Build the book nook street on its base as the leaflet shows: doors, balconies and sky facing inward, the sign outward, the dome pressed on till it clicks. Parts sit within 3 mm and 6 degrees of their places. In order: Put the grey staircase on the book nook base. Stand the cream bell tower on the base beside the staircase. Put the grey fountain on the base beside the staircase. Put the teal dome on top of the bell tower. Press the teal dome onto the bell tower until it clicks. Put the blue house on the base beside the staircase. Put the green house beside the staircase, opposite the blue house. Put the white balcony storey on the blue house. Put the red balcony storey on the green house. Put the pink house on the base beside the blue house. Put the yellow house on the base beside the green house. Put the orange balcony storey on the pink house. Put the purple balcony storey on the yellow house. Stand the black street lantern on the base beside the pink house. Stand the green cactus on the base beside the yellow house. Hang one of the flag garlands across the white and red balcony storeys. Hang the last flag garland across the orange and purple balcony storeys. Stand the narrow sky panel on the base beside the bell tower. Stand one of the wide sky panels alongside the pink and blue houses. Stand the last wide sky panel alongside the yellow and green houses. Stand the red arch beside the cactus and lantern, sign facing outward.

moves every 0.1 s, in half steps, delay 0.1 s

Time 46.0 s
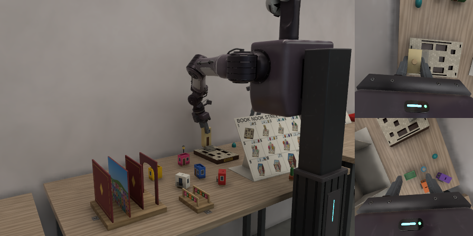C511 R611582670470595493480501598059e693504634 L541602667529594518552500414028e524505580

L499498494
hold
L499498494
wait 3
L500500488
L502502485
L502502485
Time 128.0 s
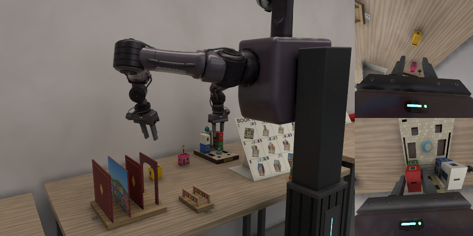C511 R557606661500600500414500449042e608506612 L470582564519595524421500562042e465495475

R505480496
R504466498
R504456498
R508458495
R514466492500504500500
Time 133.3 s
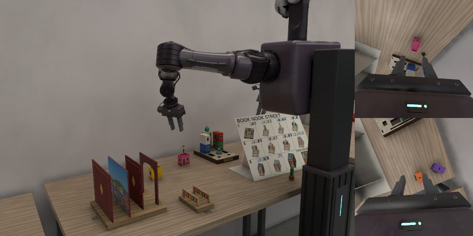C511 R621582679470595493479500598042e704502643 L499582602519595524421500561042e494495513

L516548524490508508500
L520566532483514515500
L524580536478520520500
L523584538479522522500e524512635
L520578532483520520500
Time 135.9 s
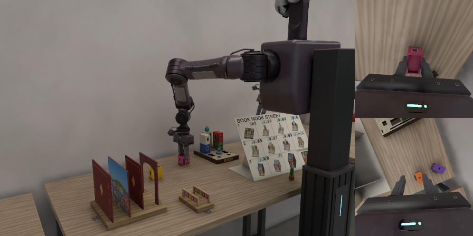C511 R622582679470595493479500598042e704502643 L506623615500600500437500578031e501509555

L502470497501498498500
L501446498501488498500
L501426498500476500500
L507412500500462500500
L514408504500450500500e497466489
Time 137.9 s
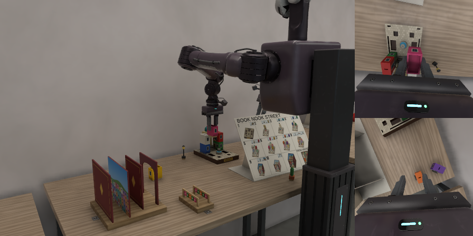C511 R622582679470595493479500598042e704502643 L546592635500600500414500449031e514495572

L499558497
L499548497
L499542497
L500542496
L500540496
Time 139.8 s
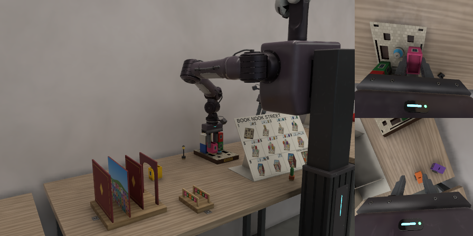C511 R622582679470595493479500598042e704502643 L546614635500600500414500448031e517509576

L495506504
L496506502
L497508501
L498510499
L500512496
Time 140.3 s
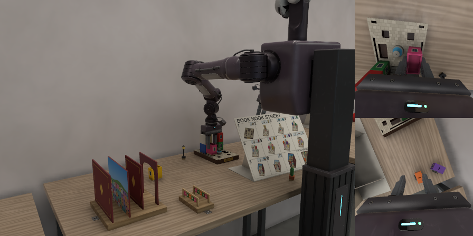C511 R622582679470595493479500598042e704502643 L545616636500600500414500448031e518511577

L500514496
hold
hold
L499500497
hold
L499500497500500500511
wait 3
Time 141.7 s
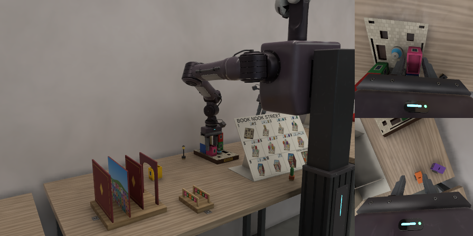C511 R622582679470595493479500598042e704502643 L545618636500600500414500448042e518512577

L500458496e494472499
L491456487500502500500
L475462475500508500500
L455474458500516500500
L438482440500526500500
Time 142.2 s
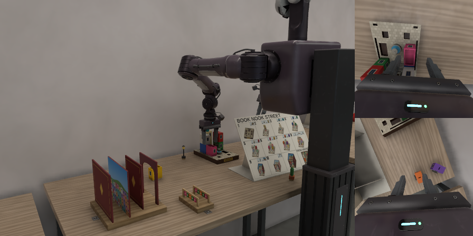C511 R622582679470595493479500598042e704502643 L541608633500600501412500452064e514505573

L428488429500536500500
L425492427500540500500e459474437
L425496427499544502500
L426498430499546502500
L427498431500548500500
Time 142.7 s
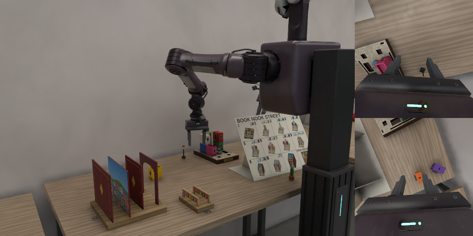C511 R622582679470595493479500598042e704502643 L521606614500600501401500487064e501499555

L429500432500550500500
L429500432500550500500e477504427
L427500431500550500500e482518427
L427500431499550502500e487516430
L427500431499548502500e490516430
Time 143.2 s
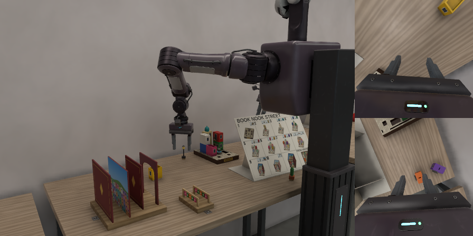C511 R622582679470595493479500598042e704502643 L502606596500600501406500533064e494498534

L427500431500548500500e495514433
L427504428500546500500e499516438
L427506428499542502500e502514444
L429508432501536503500e505512451
L439516443502530501500e503516462
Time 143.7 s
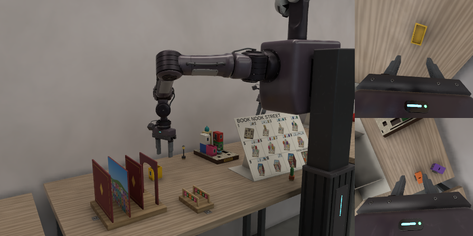C511 R621582679470595493479500598042e704502644 L481607577500600500428500569064e493502514

L455522455500522500500e502516482
L473524471499512502500
L489524488
L499516497
L503506499500500500500
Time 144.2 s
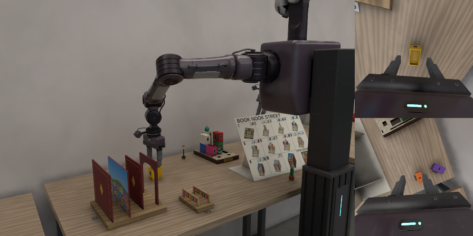C511 R621582679470595493479500598042e704502644 L472613569500600500438500579064e494505508

hold
hold
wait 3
L504498500
hold
hold
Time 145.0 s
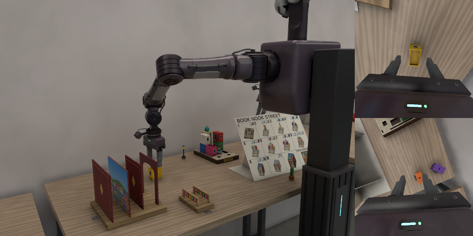C511 R621582679470595493479500598042e704502644 L472614569500600500438500579064e494506508

hold
L502524501500500500488
L501548503
L502546501500502500500
L500530500
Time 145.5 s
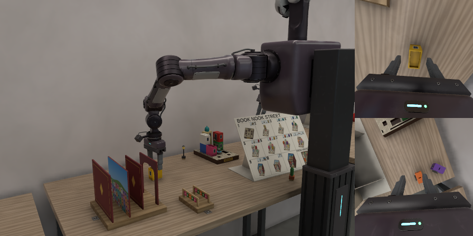C511 R621582679470595493479500598042e704502644 L472620570500600500438500579064e493508513

L501514498
hold
L503498499
L500498500500500500460
L500498500500500500460
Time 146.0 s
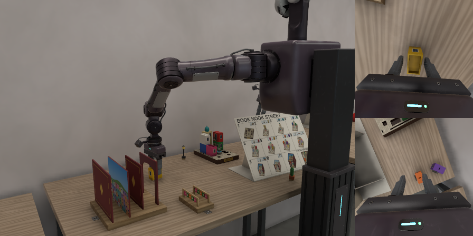C511 R621582679470595493479500598042e704502643 L473623570500600500439500579052e493509513

L501498498500500500462
hold
hold
hold
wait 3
L503486499
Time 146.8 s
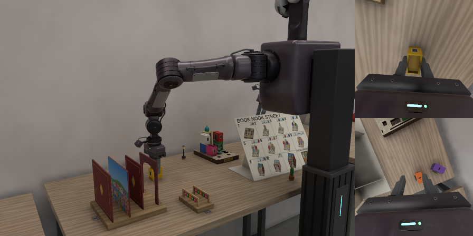C511 R621582679470595493479500598042e704502644 L472623570500600500439500579031e493509513

L503468499
L506444501500494500500
L512424503500488500500
L535412512500480500500
L559414523498474499500e501476494
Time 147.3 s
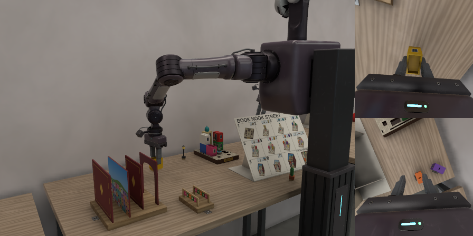C511 R621582679470595493479500598042e704502643 L474610571500600501434499575031e494506508

L583436533498470499500e499480516
L597460541498468499500
L602478545498464499500
L602484547500462500500
L601486549500460500500
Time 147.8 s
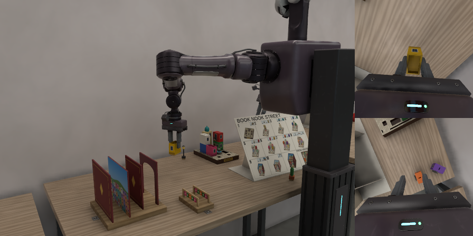C511 R621582679470595493479500598042e704502644 L498597582500600500414500551031e493502511

L598486554501460498500e500492583
L595486559501458498500e503490586
L591486562501458498500e510490593
L589486565501458498500e522480605
L585486567500458500500e531466609
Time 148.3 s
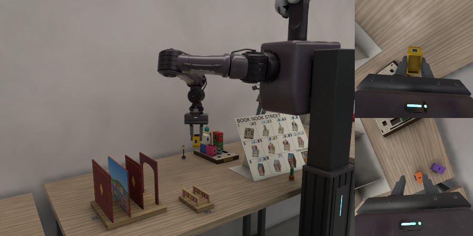C511 R621582679470595493479500598042e704502643 L524593598500600500401500515031e494500532

L580486571500458500500e537478603
L578484575501458498500e546490600
L576486578501460498500e554482595
L573486583500462500500e562486593
L571486587500464500500e566498586
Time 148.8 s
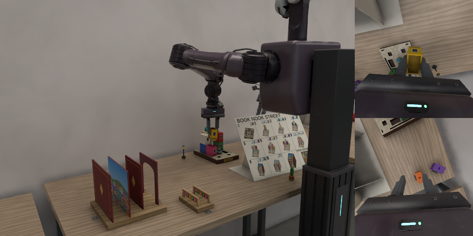C511 R622582679470595493479500598042e704502643 L546590619500600500403500476031e505494560

L568486587503468499500
L563486584503472499500
L556488577500478500500
L543494560500484500500
L530506540502490501500
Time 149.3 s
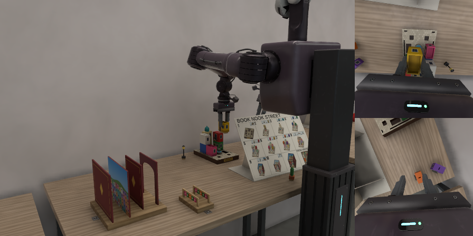C511 R622582679470595493479500598042e704502643 L564587643500600499413500451031e525495581

L512530519
L501554503e516528512
L498562496e511534509
L499558497e511538509
L501552498e512540507
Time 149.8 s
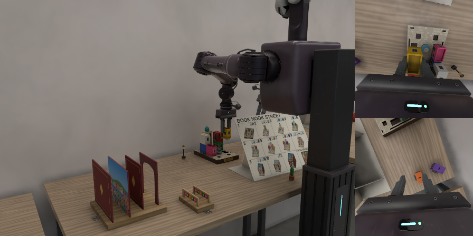C511 R621582679470595493479500598042e704502643 L566599647500600500414500448031e532501587

L499544497
L500542496
L498540496
L499534494
L499524497
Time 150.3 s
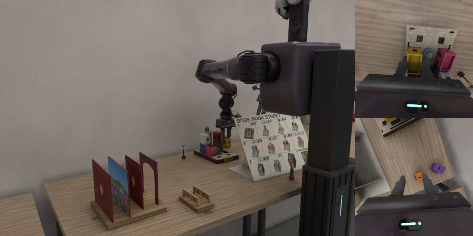C511 R622582679470595493479500598042e704503643 L566612647500600500414500448031e534510588

L499512497
hold
hold
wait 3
L499498494
hold
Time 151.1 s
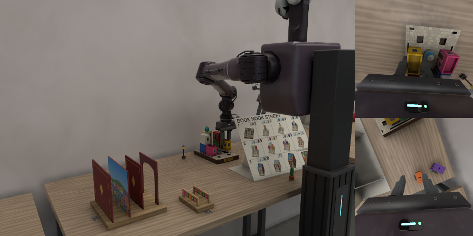C511 R622582679470595493479500598042e704503643 L566614647500600500414500449031e534512588

L498498496
hold
hold
L498502499
L496506502
L495506504
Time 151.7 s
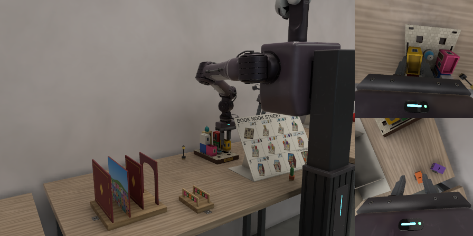C511 R622582679470595493479500598042e704503643 L565615647500600500414500449031e535513588

L495506504501498498500
L494508501
L497510498
L500512496
L500514496
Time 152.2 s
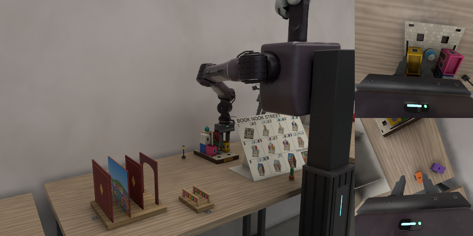C511 R622582679470595493479500598042e704503643 L565617648500600500415500448031e535514588

hold
hold
L499500497
hold
L499500497500500500511
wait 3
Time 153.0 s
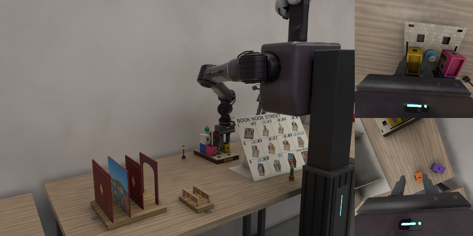C511 R622582679470595493479500598042e704503643 L565619648500600500415500448031e536516588

hold
hold
R499500497500500500522 L500496496
R503510499501498498500 L499486497
R505524503501494494500 L499472497
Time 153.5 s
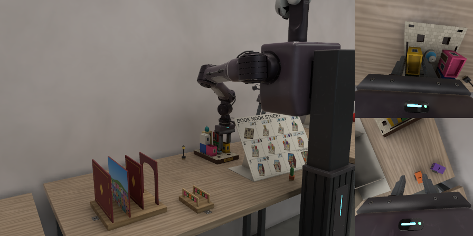C511 R622582679470595493479500598042e704503643 L565619648500600500415500448042e536516588

R508546510503488488500 L498458496e497470501
R512568515505480480500 L494452491500502500500e491466499
R515580517510472473500 L479454477502508501500
R517584518515470469500 L461460457503516502500
R512574515513474475500 L441458440506526501500
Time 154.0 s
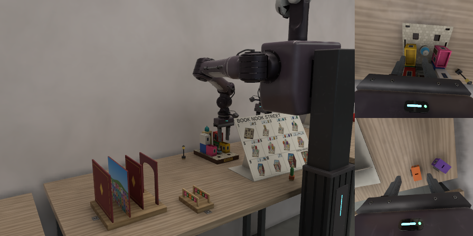C511 R625600683488599494461501592064e694504649 L562608645499600501412500452042e531508586

R508562510511482483500 L431454429508534503500
R507544504506490490500 L428454427510540504500e419454421
R506528499 L430458428511544505500e430456416
L431460429512548503500e432460401
R502502497 L433460430512550500500e438470391
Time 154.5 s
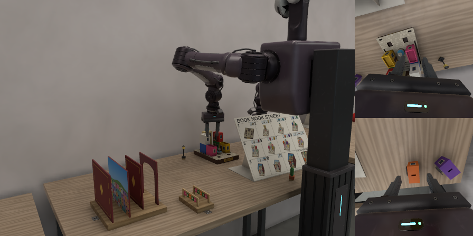C511 R627613685500600500451501587064e684509653 L543596627498599511401500486042e508496566

L431460429512550500500e448476383
L431460429513548499500e460482376
L434460428511548497500
L432460427511548497500
L432460427510544495500
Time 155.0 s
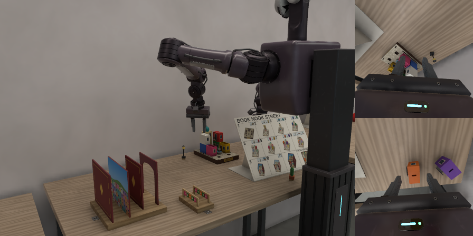C511 R627613685500600500451500587064e684509653 L524585608507597522405500532042e495490531

L435460426508540495500
L442464433507532497500
L451470446504524498500
L465480462503516499500
L479488477501508498500
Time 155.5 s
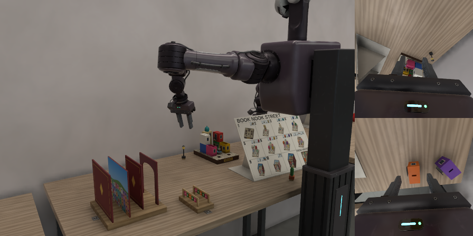C511 R627613685500600500451500587064e684509653 L508576591519595525420500559042e496496501

L492494490
L498496496
hold
R501498498
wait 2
L503500499
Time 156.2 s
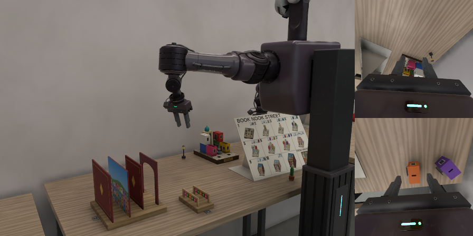C511 R627613685500600500451500587064e683509653 L507575589520595525421501561042e497497498

hold
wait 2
R503524499500500500488
R503548499
R503546499e479518503
R501530498e485508502
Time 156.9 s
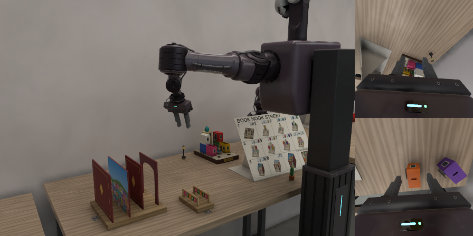C511 R627620686500600500451501587063e682512653 L507575589520595525421501561042e497497498

R501514498
hold
hold
R501498498502500501460
R501498498502500501460
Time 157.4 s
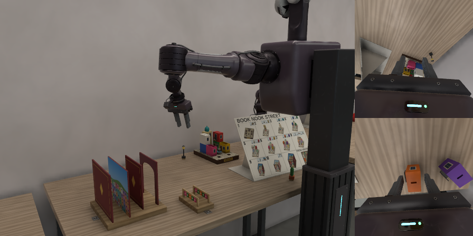C511 R627623686500600500451500587045e680513653 L507575589520595525421501561042e497497498

R501498498500500500462
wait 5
R503498499
hold
hold
hold
R501484498
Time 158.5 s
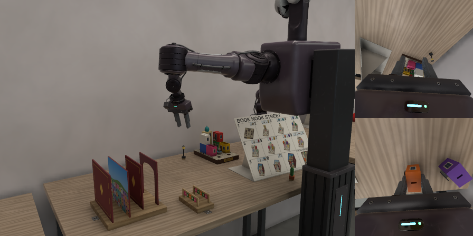C511 R627623686500600500451500587031e680513653 L507575589520595525421501561042e497497498

R501468498
R499442497500494500500
R496420495500484500500
R489400491500476500500
R479394485500468500500
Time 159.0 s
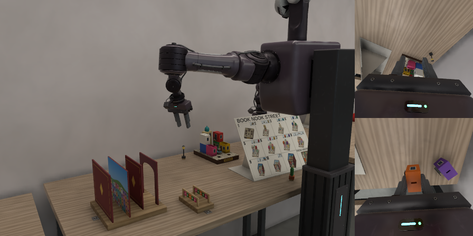C511 R626608685500600500444500583031e684507653 L507575589520595525421501561042e497497498

R466398474498462499500e485450502
R454408469498460499500e472442504
R440424460500458500500e453436504
R428440453500454500500e441444503
R420458447500452500500e431460504
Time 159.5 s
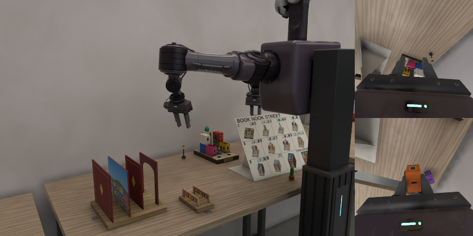C511 R613584677500600500417500556031e681493652 L507575589520595525421501561042e497497498

R417474444500452500500
R416486443500452500500 L503498499
R414494442500452500500
R411498442499452502500
R411498442499452502500
